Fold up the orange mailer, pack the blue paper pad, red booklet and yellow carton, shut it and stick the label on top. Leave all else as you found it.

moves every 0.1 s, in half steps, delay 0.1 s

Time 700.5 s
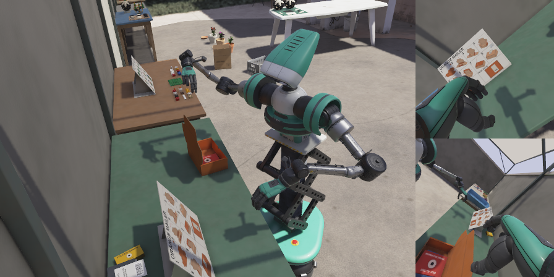C532 R468669659502592461517461409081t515499624i524595625m506595625r490540566l479539560e512694722 L542739501478597498596522518047t515484625i521422626m504422626r487422621l472420609e657715521

R484390527476510496500
R480392531472510496500
R478396536468512496500
R475400544462514495500
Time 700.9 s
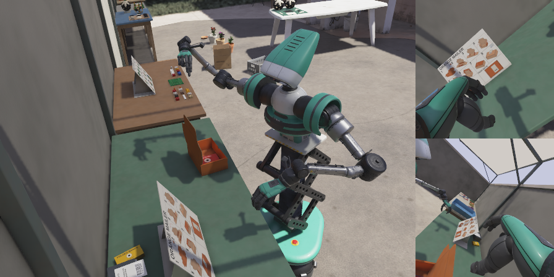C532 R465645664502583444510445417082t515498624i524595625m506596625r491540566l479539560e509683721 L542739501478597498596522518047t515484625i521422626m504422626r487422621l472420609e657715521

R475410546460516495500
R482446529472510498500
R493482511
hold
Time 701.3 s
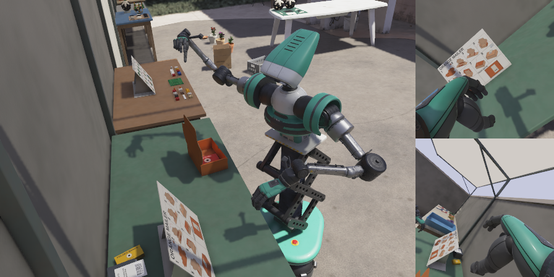C532 R460626672498566425501425434082t515499624i524595625m506596625r491540566l479539560e509678721 L542739501478597498596522518047t515484625i521422626m504422626r487422621l472420609e656715521

hold
hold
B500500501
B503501508
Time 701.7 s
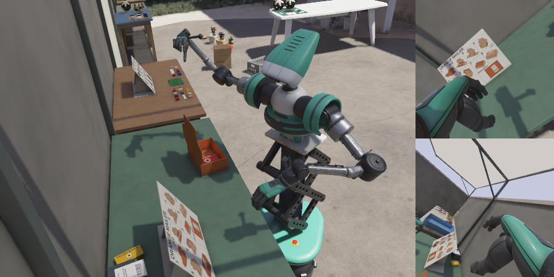C532 R460626671497566425501425434082t515499624i524595625m506596625r491540566l479539560e509678721 L542739501478597498596522518047t515484625i521422626m504422626r487422621l472420609e656715521

B508503522
B513506538
B518508552
B521510562
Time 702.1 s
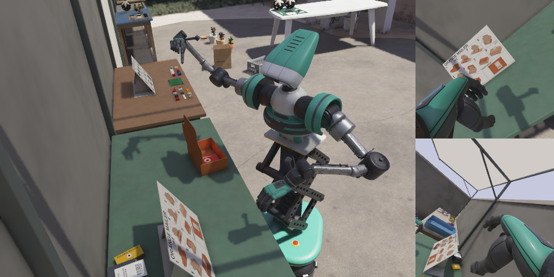C532 R456626661502566424505424435082t515498624i524595625m506596625r491540566l479539560e502678712 L548738496478597496594522524047t515484625i521422626m504422626r487422621l472420609e661715522

B523511568
B524512570
B524511569
R502498500 B521510564
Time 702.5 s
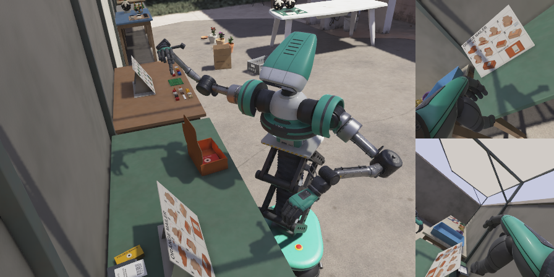C532 R448626621517566427518425437082t515498624i524595625m506596625r491540566l479539560e483678682 L571739478479597492588522542047t515484625i521422626m504422626r487422621l472420609e677715527

B518509554
B514507542
B509504527
B504501513
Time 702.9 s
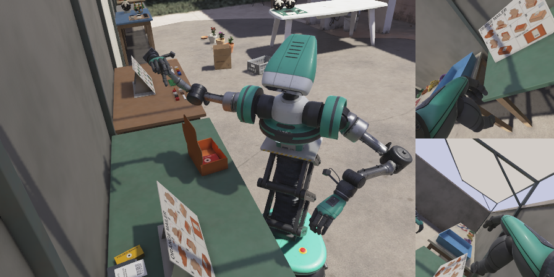C532 R448626588529566431528425440082t515499624i524595625m506596625r491540566l479539560e472678654 L592739466480597489580522556047t515484625i521422626m504422626r487422621l472420609e689715533

B504500510
B508500521
B514500537
B519499551
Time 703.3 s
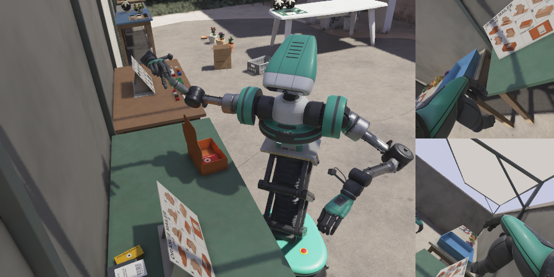C532 R448626580532566432531425442082t515499624i524595625m506596625r491540566l479539560e469678645 L599738466481597488577523560047t515484625i521422626m504422626r487422621l472420609e691715535

B524500561
B526500568
B527500571
B526500570
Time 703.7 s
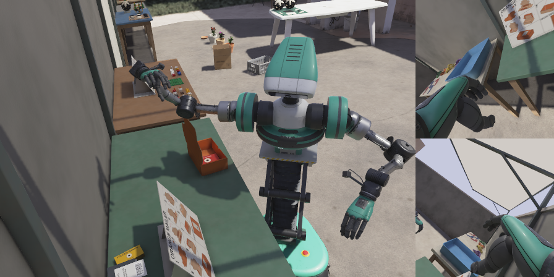C532 R450626545544566439541425448082t515499624i524595625m506596625r491540566l479539560e460678615 L619739459484597485565522573047t515484625i521422626m504422626r487422621l472420609e698715545

B524500565
B520500556
B516500545
B511500530
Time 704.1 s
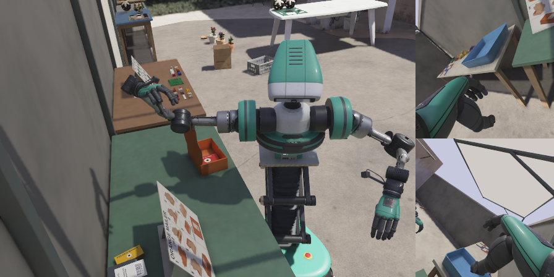C532 R461626509555566449550425457082t515499624i524595625m506596625r491540566l479539560e456678579 L642739457487597482550522584047t515484625i521422626m504422626r487422621l472420609e703715557

B505500514
hold
hold
hold
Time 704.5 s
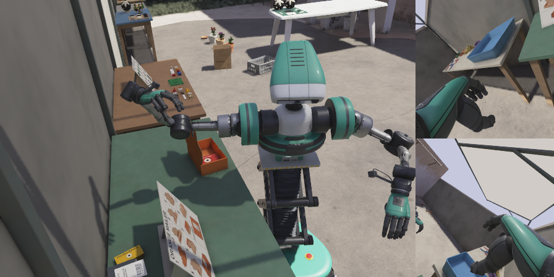C532 R465626499557566452553425460082t515499624i524595625m506596625r491540566l479539560e457678569 L649739458488597481545522587047t515484625i521422626m504422626r487422621l472420609e705715561

hold
hold
R481546491491506509500
R461592489483514519500
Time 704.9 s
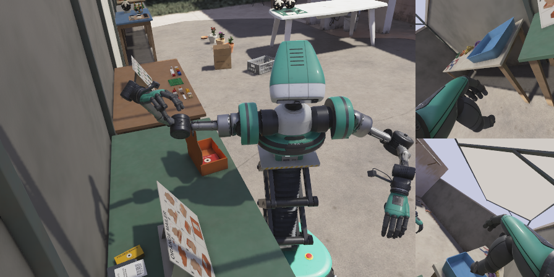C532 R465626500557566451552425460082t515499624i524595625m506596625r491540566l479539560e456678569 L649739458488597481545522587047t515484625i521422626m504422626r487422621l472420609e705715561

R449612488481516521500
R449610486481514521500
R453610483486514523500e515574509
R455608483490516523500e517566513
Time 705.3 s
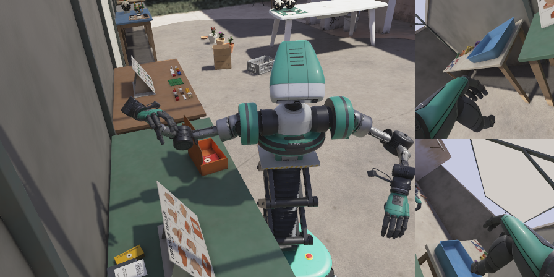C532 R455648497542565437559428464082t515499624i524595625m506595625r491540566l479539560e458696570 L649739458488597481545522587047t515484625i521422626m504422626r487422621l472420609e705715561

R455608485492516523500e519562513
R453608485494516523500e519556513
R453610483498516522500
R453608481500516522500
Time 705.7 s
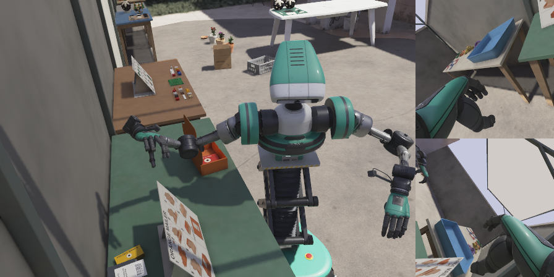C532 R444671493523566428566436462082t515499624i524595625m506595625r491540566l479539560e462709573 L649739458488597481545522587047t515484625i521422626m504422626r487422621l472420609e705715561

R453608481504516522500
R453608481508516522500
R453606481509516519500e513520517
R452606479511518519500
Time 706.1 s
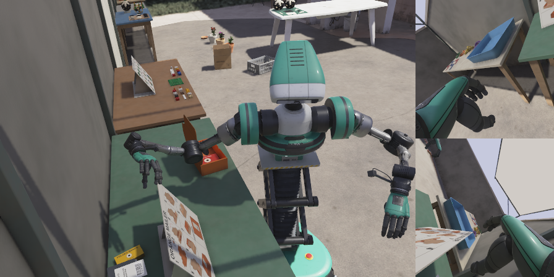C532 R433695488504569428571447453082t515499624i524595625m506595625r491540566l479539560e466718574 L649739458488597481545522587047t515484625i521422626m504422626r487422621l472420609e705715561

R452606479514518521500
R452608479517518519500
R452606477521520519500
R452604475523520518500
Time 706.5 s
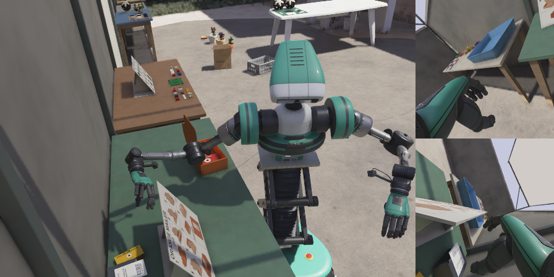C532 R421718484485575436570462440082t515499624i524595625m506595625r491540566l479539560e468721576 L649739458488597481545522587047t515484625i521422626m504422626r487422621l472420609e705715561

R452604475525520518500e492490495
R452602475527520516500e489482489
R456602477525520514500
R462600479523518512500
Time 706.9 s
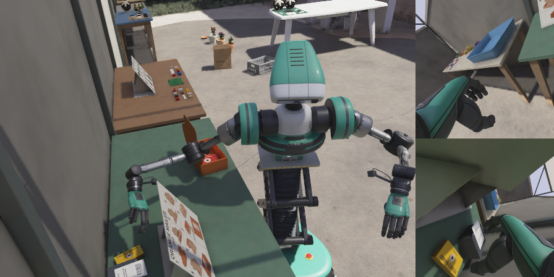C532 R410742480467583455564484425082t515499624i524595625m506595625r491540566l479539560e466719575 L649739458488597481545522587047t515484625i521422626m504422626r487422621l472420609e705716561

R477602488515512509500
R489590493506506506500
R498556496
R500518498
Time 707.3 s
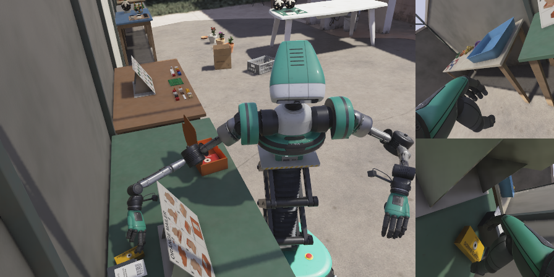C532 R404764477458585468557497418082t515499624i524595625m506595625r491540566l479539560e467720569 L649739458488597481545522587047t515484625i521422626m504422626r487422621l472420609e705715561

hold
hold
hold
R500498500
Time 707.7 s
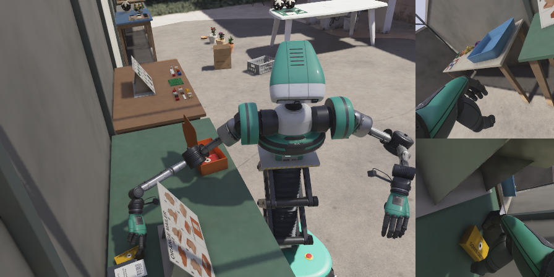C532 R404766477458585468557498418082t515499624i524595625m506595625r491540566l479539560e468721568 L649739458488597481545522587047t515484625i521422626m504422626r487422621l472420609e705715561

R500506496t500503500i500498500m500499500
R501522490t500508501i500495501m500496500r499500499l500500499
R501530488500502500500t500503500i500498500m500499500r499500500l499500500
R501528492t500499500m500499500
R502524496
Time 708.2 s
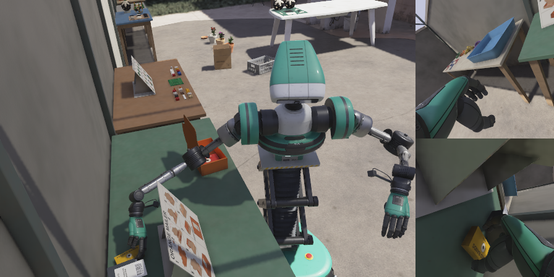C532 R404770475458585468557497418074t515504625i524592626m506593625r490540566l479539559e468721565 L649739458488597481545522587047t515484625i521422626m504422626r487422621l472420609e705715561

R500522500i500501500l501500500
R500516500l501500500
R500508500
hold
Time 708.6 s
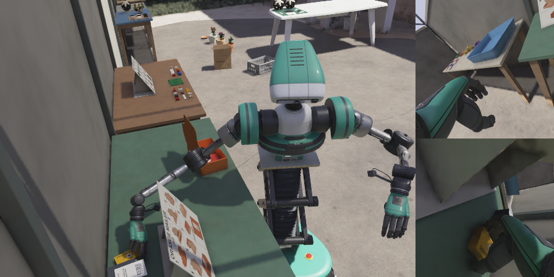C532 R404774475457585468556497417078t515501625i523593625m506593625r490540566l479539560e469722563 L649739458488597481545522587047t515484625i521422626m504422626r487422621l472420609e705715561

hold
R500502500t500502500i501497500m500497500
R500498500t500504500i501495500m500495500
hold
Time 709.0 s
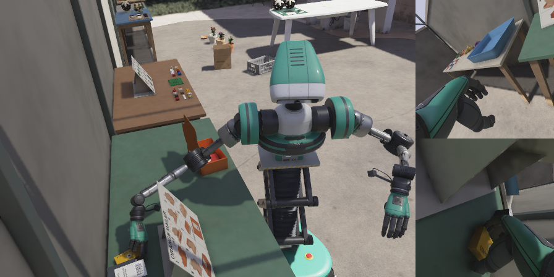C532 R404774475458585468556497417076t515501625i523592625m506592625r490540566l479539560e469723563 L649739458488597481545522587047t515484625i521422626m504422626r487422621l472420609e705715561

Rt500504500i500494500m500495500
Rt500504500i500494500m500495500
Rt500504500i500494500m500495500
Rt500504500i500494500m500495500
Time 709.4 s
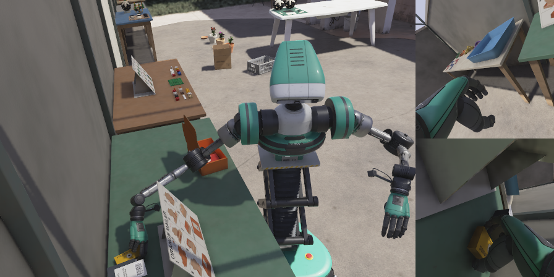C532 R404774475457585468556497417065t515506625i523586625m506586625r490540566l479539560e469722564 L649739458488597481545522587047t515484625i521422626m504422626r487422621l472420609e705715561

Rt500504500i500494500m500495500
Rt500504500m500495500
Rt500504500i500495500m500495500
Rt500504500i501495500m500495500
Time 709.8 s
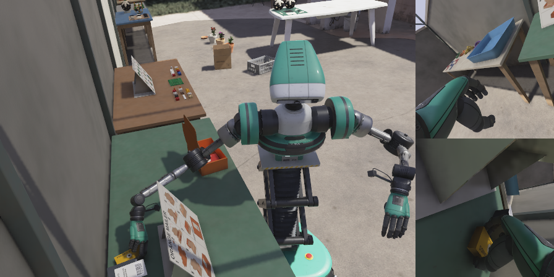C532 R404774475457585468556497417055t515511625i523581625m506580626r490540566l479539560e469722564 L649739458488597481545522587047t515484625i521422626m504422626r487422621l472420609e705715561

Rt500499500m501500500
Ri500495500
Rt500501500i500499500m500498499
R498498500t500507500i500499500m500496499r500500499l500500499
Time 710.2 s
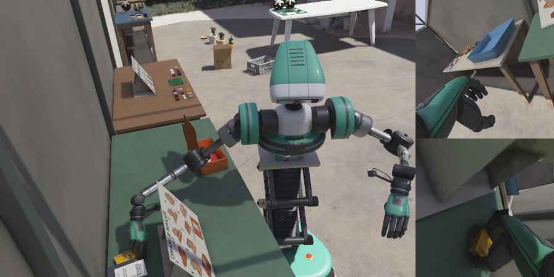C532 R404774475457585468556497417054t515510625i524578625m507579626r490540566l479539560e469722564 L649739458488597481545522587047t515484625i521422626m504422626r487422621l472420609e705715561

R498492500t500510499i500498500m500495499r500500497l500500497
R500484500l501500497
R500478504i500496499m500495499r500500497
R497476510r500500497l501501498
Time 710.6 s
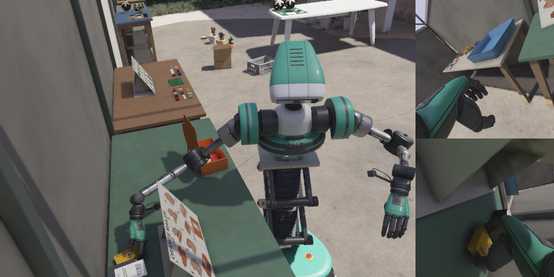C532 R404772475457585468556497417051t515512624i524578625m507578625r490540563l479539557e469722564 L649739458488597481545522587047t515484625i521422626m504422626r487422621l472420609e705715561

R493472519t500507500i500496500l500500498
R492466529r500500497l500500498
R489452537r500501497l500500498
R487434539
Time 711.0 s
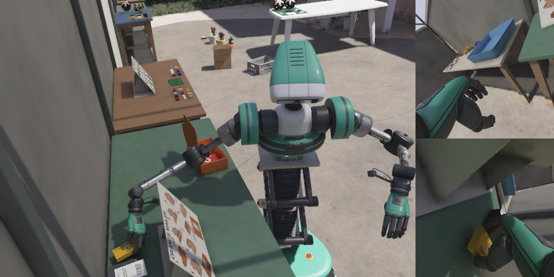C532 R403766480457585468556497417051t515512625i524578625m507578625r490540560l479539555e468721569 L649739458488597481545522587047t515484625i521422626m504422626r487422621l472420609e705715561

R492412527498500498500
R499398512498498496500r500501499l500501499e481466517
R504388498498496494500e478458506
R505384490496494494500
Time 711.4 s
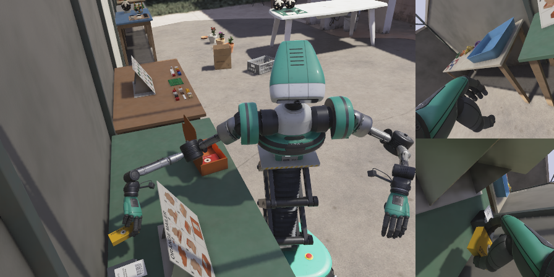C532 R402746484459585467557495418051t515512625i524577626m507577625r490541558l478540553e465716575 L649739458488597481545522587047t515484625i521422626m504422626r487422621l472420609e705715561

R507384487496494494500
R507382485496496494500
R507382485495496492500
R509384485495494492500
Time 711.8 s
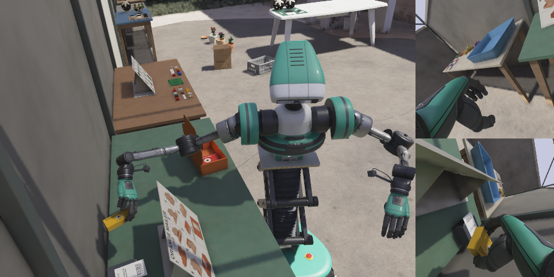C532 R403721481464585462560490421051t515512625i524577626m507577625r490541558l478541553e461707573 L649739458488597481545522587047t515484625i521422626m504422626r487422621l472420609e705715561

R511384481493492492500
R512384477491492493500
R514386473489490489500
R516396473489488487500
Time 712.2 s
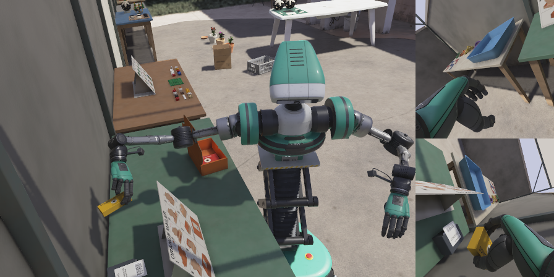C532 R406696477472585456564483425051t515512625i524577626m507577625r490541558l478541553e457692568 L649739458488597481545522587047t515484625i521422626m504422626r487422621l472420609e705715561

R509434483
R502476494t501508499r500501499
hold
hold
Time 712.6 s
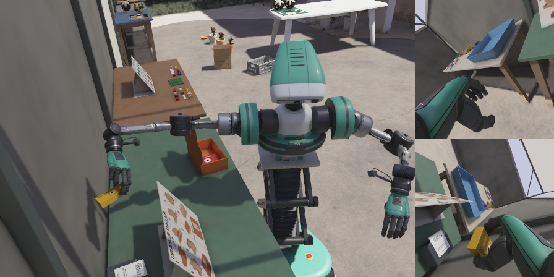C532 R408685474478585452566477428051t515512624i524577626m507577625r490542558l478541553e457674566 L649739458488597481545522587047t515484625i521422626m504422626r487422621l472420609e705715561

R500502500498500500500
hold
B497500496
R500498500 B489499483
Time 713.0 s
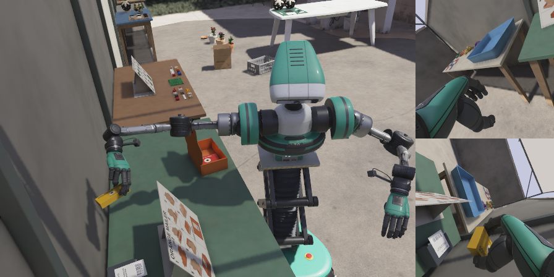C532 R408685474478585452566476429051t516512624i524578626m507577625r490542557l478541553e457675566 L649739458488597481545522586047t515484625i521422626m504422626r487422621l472420609e705716561

B479498465
B469497449
B463496439
B461496436
